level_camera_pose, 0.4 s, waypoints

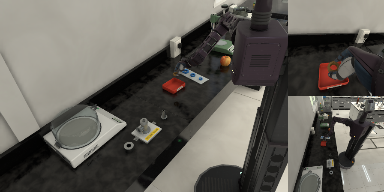R 129 834 1321, -54 84 -11, -20 0 98, 20, tips 12 17 105, 12 60 106, 5 37 53, -9 36 47, -18 35 42. Base. Camera 970, -6 60 79, 99 10 0
R532709580446584489480500598020t500500500i500500500m500500500r500500500l500500500 B500500500

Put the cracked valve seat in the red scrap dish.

R528724584446584489480500598004t501512498i502487497m500500501
